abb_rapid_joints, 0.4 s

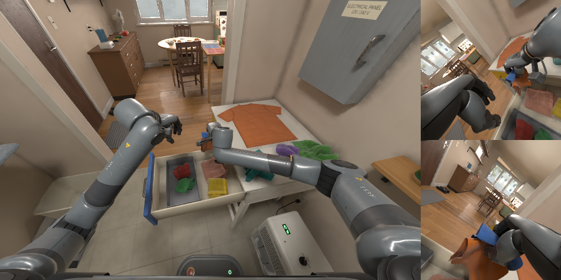R joints 52 38 -72 97 8 -59 80, 651 -3 900, 30 6 -95, 94 15 30, 3, tips 18 39 123, 25 59 124, 6 59 124, -13 55 121. L joints 21 33 -19 129 28 -90 27, 545 148 1011, 9 -3 -100, -95 30 -9, 31, tips 17 -23 124, 26 -71 125, 6 -71 125, -15 -71 121. Torso joints 660. Base. Head 0 46. Camera 131 0 1416, 70 0 -72, 0 -100 0
T_ROB_R: MoveAbsJ [52.3,37.7,-71.8,96.8,7.6,-59.2,79.9], vmax, fine, tool0;
T_ROB_R: g_MoveTo 3.1;
T_ROB_R: Set_thumb [17.8,39.5,122.6];
T_ROB_R: Set_index [24.6,59.2,124.4];
T_ROB_R: Set_middle [5.6,59.0,124.2];
T_ROB_R: Set_ring [-13.3,55.3,121.2];
T_ROB_L: MoveAbsJ [21.4,33.2,-19.3,128.9,28.3,-90.4,27.0], vmax, fine, tool0;
T_ROB_L: g_MoveTo 31.3;
T_ROB_L: Set_thumb [17.2,-22.8,123.8];
T_ROB_L: Set_index [25.7,-70.7,124.7];
T_ROB_L: Set_middle [5.6,-70.6,124.8];
T_ROB_L: Set_ring [-14.7,-71.0,121.3];
Set_torso [659.5];
Set_base [0.0,0.0,0.0];
Set_head [0.0,45.9];

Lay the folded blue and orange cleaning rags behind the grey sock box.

T_ROB_R: MoveAbsJ [49.2,31.8,-74.8,84.7,-2.4,-51.6,86.5], vmax, fine, tool0;
T_ROB_R: g_MoveTo 0.0;
T_ROB_R: Set_thumb [19.7,58.7,114.1];
T_ROB_R: Set_index [23.6,46.4,119.5];
T_ROB_R: Set_middle [5.6,53.5,121.7];
T_ROB_R: Set_ring [-13.3,54.2,121.2];
T_ROB_L: MoveAbsJ [21.4,33.2,-19.3,128.9,28.3,-90.3,27.0], vmax, fine, tool0;
T_ROB_L: Set_thumb [17.3,-22.9,123.7];
T_ROB_L: Set_index [26.0,-70.2,124.6];
T_ROB_L: Set_middle [5.6,-71.2,125.3];
T_ROB_L: Set_ring [-15.1,-71.1,121.4];
